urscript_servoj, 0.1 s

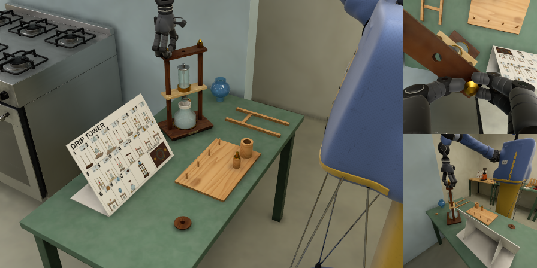R joints 114 27 -122 82 -73 24 49, 896 -210 390, -1 0 -100, -7 100 0, 13, tips 0 -19 159, 15 12 158, -15 20 159. Torso joints 747. Base. Camera 11 1191 1136, 38 -73 -57, -89 -46 0
servoj([1.9926, 0.4635, -2.1250, 1.4348, -1.2696, 0.4198, 0.8546])
rq_move(234)
set_thumb([0.000, -0.019, 0.159])
set_index([0.015, 0.012, 0.158])
set_middle([-0.015, 0.020, 0.159])
set_torso([0.747])
set_base([0.000, 0.000, 0.0000])

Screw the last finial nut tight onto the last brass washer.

servoj([1.9729, 0.4636, -2.0908, 1.4190, -1.3040, 0.4098, 1.0398])
rq_move(254)
set_thumb([0.000, -0.006, 0.152])
set_index([0.015, 0.011, 0.158])
set_middle([-0.015, 0.005, 0.151])
